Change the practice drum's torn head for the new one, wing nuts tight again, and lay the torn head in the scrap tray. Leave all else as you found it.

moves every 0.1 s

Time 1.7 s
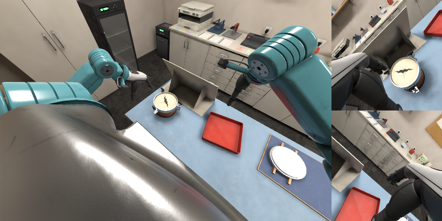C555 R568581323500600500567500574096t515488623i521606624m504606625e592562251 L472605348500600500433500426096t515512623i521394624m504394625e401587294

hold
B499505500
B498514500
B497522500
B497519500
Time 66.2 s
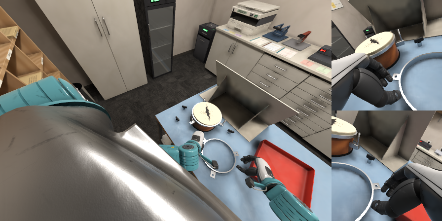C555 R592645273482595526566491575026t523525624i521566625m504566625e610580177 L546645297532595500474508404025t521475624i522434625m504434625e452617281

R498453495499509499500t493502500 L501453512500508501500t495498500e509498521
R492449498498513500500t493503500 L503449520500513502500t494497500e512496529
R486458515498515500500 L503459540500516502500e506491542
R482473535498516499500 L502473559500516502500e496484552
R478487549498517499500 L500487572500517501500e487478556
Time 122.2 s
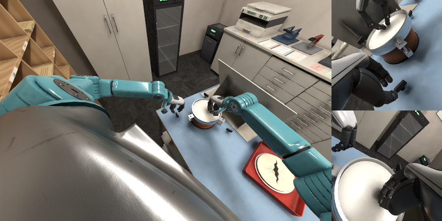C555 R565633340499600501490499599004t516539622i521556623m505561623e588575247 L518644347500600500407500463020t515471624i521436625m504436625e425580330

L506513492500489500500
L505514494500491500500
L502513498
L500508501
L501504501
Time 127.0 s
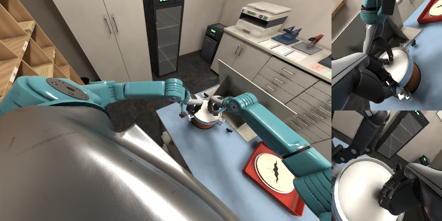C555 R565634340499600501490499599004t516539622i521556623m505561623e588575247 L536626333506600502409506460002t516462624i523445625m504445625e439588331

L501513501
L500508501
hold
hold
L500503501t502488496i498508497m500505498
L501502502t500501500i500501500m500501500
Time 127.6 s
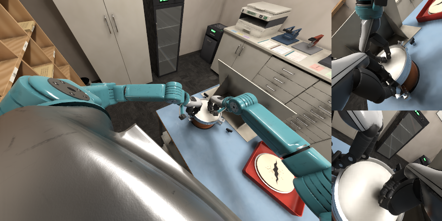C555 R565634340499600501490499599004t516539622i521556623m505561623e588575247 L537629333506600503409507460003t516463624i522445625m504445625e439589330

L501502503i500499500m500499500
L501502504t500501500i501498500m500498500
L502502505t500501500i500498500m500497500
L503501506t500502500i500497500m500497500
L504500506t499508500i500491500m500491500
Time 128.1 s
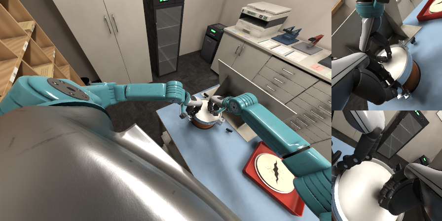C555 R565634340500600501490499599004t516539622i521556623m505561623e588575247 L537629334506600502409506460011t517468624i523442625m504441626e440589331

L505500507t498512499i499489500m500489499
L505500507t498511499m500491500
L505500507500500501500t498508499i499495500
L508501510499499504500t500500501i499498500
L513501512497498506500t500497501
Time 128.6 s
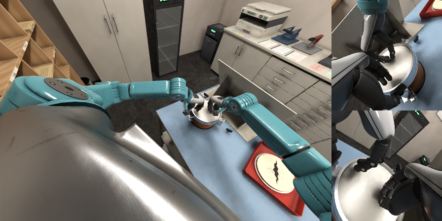C555 R565634340500600501490499599004t516539622i521556623m505561623e588575247 L540629338502600501409503459035t515482624i521431625m504431625e443588332

L518500508498497504500t500494501
L521501500t500492500
L517501489500498500500t501491499
L510501481500497500500t503492499
L498501479500497500500t505494499
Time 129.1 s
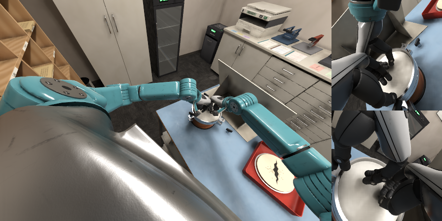C555 R565634340499600501490499599004t516539622i521556623m505561623e588575247 L547629334500600501411500455025t513472624i521431625m504431625e453591331

L486501481499497500500
L478502493t504502500
L477502505500498500500t503505501
L483502516500497500500t501507501
L491501522500497500500t498507501
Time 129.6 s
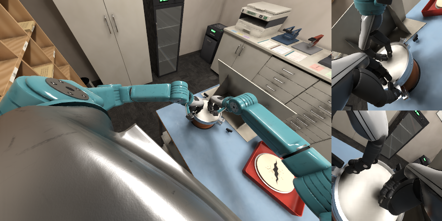C555 R565634340499600501490499599004t516539622i521556623m505561623e588575247 L538629334500600500413500451026t521472624i521431625m504431625e445591330

L503501524500497500500t495507501
L513501522500497500500t493504501e513497506
L521501512500498500500t494500500
L523500501501498500500t496496500
L520500489501498500500t498494499
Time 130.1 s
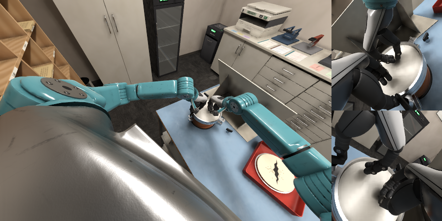C555 R565633340500600501490499599004t516539622i521556623m505561623e588575247 L545629339499600500415500447035t511481625i521431625m504431625e451590331

L513500481500497500500t501493499
L501500478t504493499
L489502480499497500500t506497500
L480503490500497500500t506501501
L477503501500497500500t505504501
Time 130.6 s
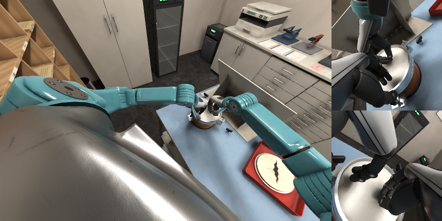C555 R565633340499600501490499599004t516539622i521556623m505561623e588575247 L541629332500600500418500443024t516470623i521431625m504431625e451593329

L480502513500497500500t502506501
L488501521t499506501
L500501524500498500500t496506501
L510501523500497500500t495503500
L519501514500497500500t495499500
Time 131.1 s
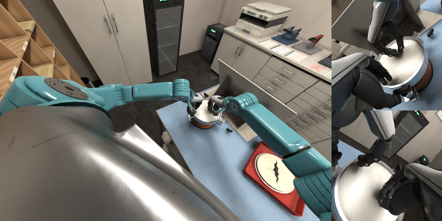C555 R565633340500600501490499599004t516539622i521556623m505561623e588575247 L540629341500600500421500439035t516481625i521431625m504431625e447591330

L523500503500498500500t496496499
L521500491500498500500t498494499
L515500483500497500500t501493499
L503501478500497500500t504494500
L492502478500497500500t505497500e494504495
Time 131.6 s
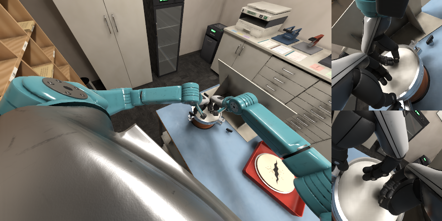C555 R565633340499600501490499599004t516539622i521556623m505561623e588575247 L545629334500600500423500436025t512471623i521431625m504431625e455594328

L481503486t505501501
L477502498500498500500t504504501
L482502511499497500500t502506501
L491501518499497500500t499506501
L497502515t497505501
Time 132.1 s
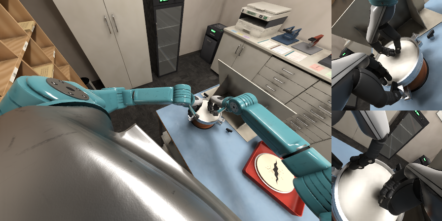C555 R565634340499600501490499599004t516540622i521557623m505561623e588575247 L538630336500600499426500432030t521477625i521431625m504431625e448593328

Lt494503500
Lt494500500
L500500503t493498499
Lt494496499
Lt495495499
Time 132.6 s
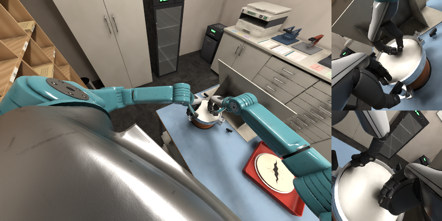C555 R565634340500600501490499599004t516539622i521556623m505561623e588575247 L537630337500600500426500432033t515479625i521431625m504431625e447593329

Lt496495499
Lt497495499
Lt498495499
Lt499495499
L501500500t501498500i500504500m500505500
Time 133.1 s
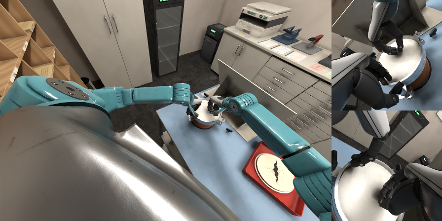C555 R565634340500600501490499599004t516539622i521556623m505561623e588575247 L537630337500600500426500432031t513478624i521431625m504431625e447593329

L499500497i500510500m500511500
L498500494t502495499i500501499m500501499
L497500494t503480495i500509497m500504498
L498500496500507500500t504464487i499518492m500508495
L500500499500522500500t500503501i500498501m500501501
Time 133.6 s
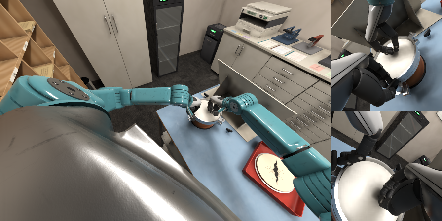C555 R565634340500600501490499599004t516540622i521556623m505561623e588575247 L536630334500600500422500438004t516462621i521443622m504442622e445593328

L503500502500536500500i500491503m500501502
L504500502500546500500t500505502i500495502m500496502
L503501502499551500500t501482495i500510497m500504498
L502500502499552500500t504464484i499523491m500510495
L503499502499551499500t499500501i500498501m500500501
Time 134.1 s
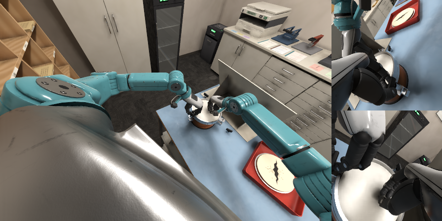C555 R565634340500600501490499599004t516539622i521556623m505561623e588575247 L536630334498600500401498517007t518464623i520438625m504446622e442581337

L505499501499549499500t499486495i500510497m500501500
L505499500499539499500t499472487i500521491m500504498
L503499500499522499500t499460478i500528486m501510494
Lt497462479m501508496
Lt497462479i500529486m500505498
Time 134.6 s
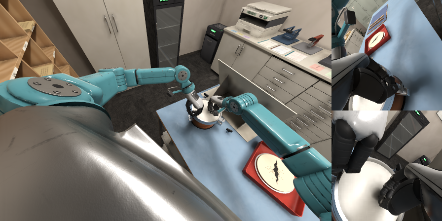C555 R565634340500600500490499599004t516539622i521556623m505561623e588575247 L537630334500600500418500557001t523461622i518438624m505452619e450578339

Lt494467482m500502500
L503499500500499500500t497474488i501524490
L502499500500482500500t497489496i500509497m500499500
L500500499500462500500t499500500i498500500e478508492
L499499498499453500500t497500499i495498499m500497500e477514487
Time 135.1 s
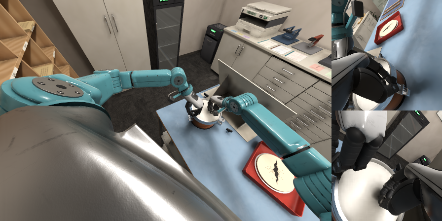C555 R565633340500600501490499599004t516539622i521557623m505561623e588575247 L537630334499600501403499525002t524462623i520439625m505452619e445579338

R501512497 L500496500500454499500t500502499i498497500m500497500
R501501497498501500500 L501491500500468499500i499497500m500498500
R502487496498502500500 L501486501t500501500i499500500
R509472493499507500500m500502501e516487495 L504483503500498500500i500502500
R518463487500514499500t500497501 L509484505500503500500t497503501i501502500m500495502
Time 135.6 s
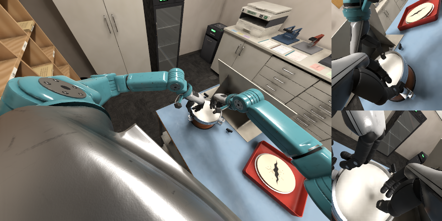C555 R568626337500600499497501600017t515531624i521563625m504563625e591573245 L538623334500600500401500490007t524465622i518437624m505449620e441582335

R530473476500518499500i500501500 L516489509500506501500t495504502i502500501m500491504
R541488468500520500500 L521494512500509501500t494504502m500490505
R547499463500520500500 L523498513500510500500t495504501m500493503
R547503463500520500500e525503463 L523500513500510500500t496502500i501499500m500496502
R538517470500520500500e514507471 L520504512500510500500m500497501
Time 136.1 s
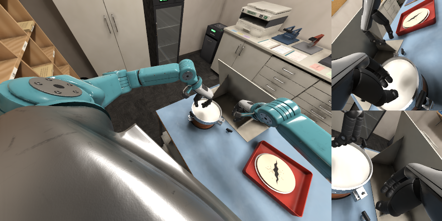C555 R589622320500600500533500595019t515530625i521564625m504564625e605572230 L548621341499600500400499506018t516470624i521436625m505438625e453581338

R527533479500519500500 L517507511500509500500
R514543488499517500500 L512511508500508500500
R505543495499515500500 L506514504500506500500
R500536499500511499500 L502514501500504500500
R499528500500507499500 L500512500
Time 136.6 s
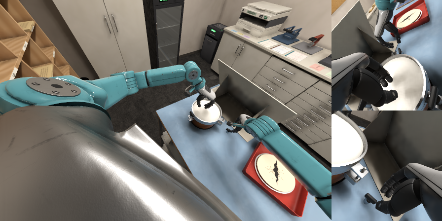C555 R594642316500600499556501583019t515530625i521564625m504564625e602582225 L553627343499600500402499518019t516470624i521436625m505436625e460582338

R500517500 L500508500
R500507501500501500500
R500502500
hold
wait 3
L499499499
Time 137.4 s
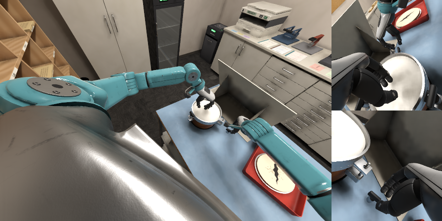C555 R594645316500600499558501582019t515530625i521564625m504564625e600584226 L553629343499600500402499517019t516470624i521436625m505436625e460582337

hold
hold
hold
R497506504501501500500
R495512508
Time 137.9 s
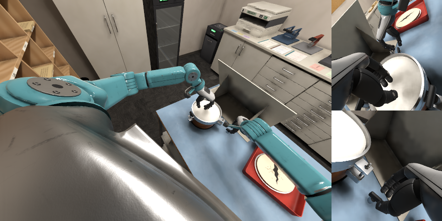C555 R593646317500600500558500581019t515530625i521564625m504564625e599584226 L552629343499600500402499517019t516470624i521436625m505436625e460582337

R495514506
R498512503
R500508500
hold
hold
hold
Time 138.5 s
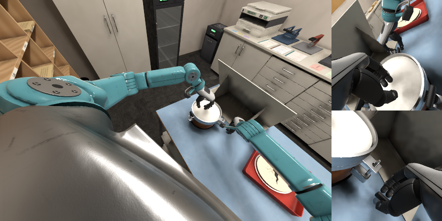C555 R593650318500600500558500581019t515530625i521564625m504564625e596586228 L552629343499600500402499517019t516470624i521436625m505436625e460582337

Rt500504500i500497500m500498500 L500507500
Rt500507500i500495500m500495500 L500514500
L500517499
Rt500506500i500495500m500495500 L500515500
Rt500506500i500495500m500495500 L500513500
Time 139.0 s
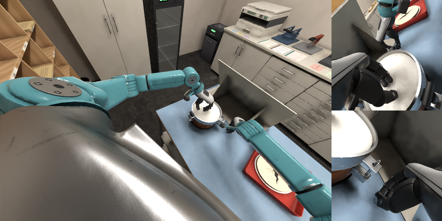C555 R593650318500600500558500581008t515536625i521559625m505559625e596586228 L553633343499600500402499517018t516470624i521437625m505437625e460584336

Rt500506500i500495500m500495500 L499514500
Rt500503499i500498500m499500500 L499515500t499500501
R500500501t501512495i499493497m500498498
R500491501t503522491i499488495m500495497e506494501 L498515500t500495499i500501500m500501500
R501479502t504527487i498483492m501491495 Lt500490498i500505499m500503499
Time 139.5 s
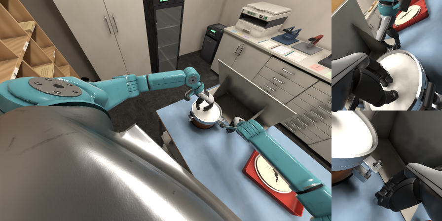C555 R593649318500600500558500581003t515539624i521557626m504558625e597586229 L554633344499600500402499517019t516471624i521437625m505437625e461584337

R502466502500496499500t504526489 Lt500489497
R501457502501493499500m500490496 Lt500490498
R499449502502490499500m500491496 Lt499493499i500501500
R495448505502489499500e516476499 Lt499495499i500498500m500499500
R484462513502490499500e506481509 Lt499497500i500497501m500498501
